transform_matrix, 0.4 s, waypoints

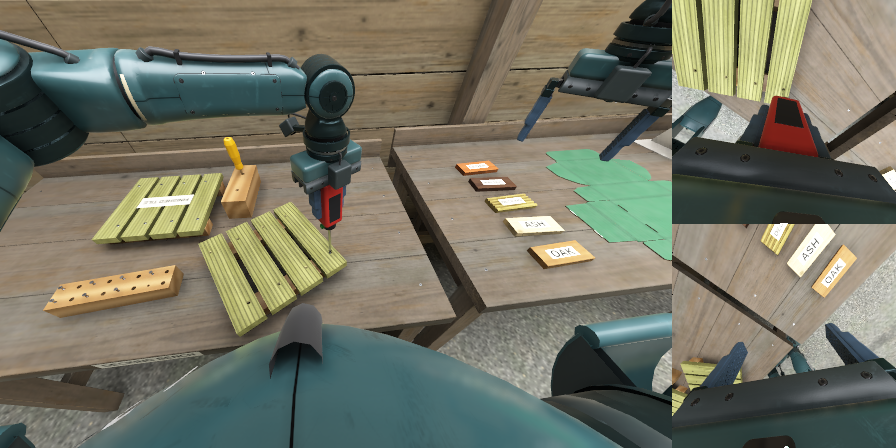R 419 -443 318, 1 1 -100, -64 -77 -1, 110. L 431 -34 204, 3 1 -100, 49 -87 1, 42. Base. Camera 106 -9 504, 67 -8 -73, -12 -99 0
right matrix: 0.771 -0.637 0.010 0.419 -0.637 -0.771 0.008 -0.443 0.003 -0.012 -1.000 0.318; gripper: 0.110
left matrix: 0.872 0.490 0.025 0.431 0.490 -0.872 0.008 -0.034 0.026 0.005 -1.000 0.204; gripper: 0.042
base: 0.000 0.000 0.000

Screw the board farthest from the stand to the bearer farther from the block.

right matrix: 0.771 -0.637 0.008 0.421 -0.637 -0.771 0.008 -0.443 0.001 -0.011 -1.000 0.317
left matrix: 0.880 0.474 0.019 0.431 0.474 -0.880 0.008 -0.033 0.021 0.002 -1.000 0.187; gripper: 0.032
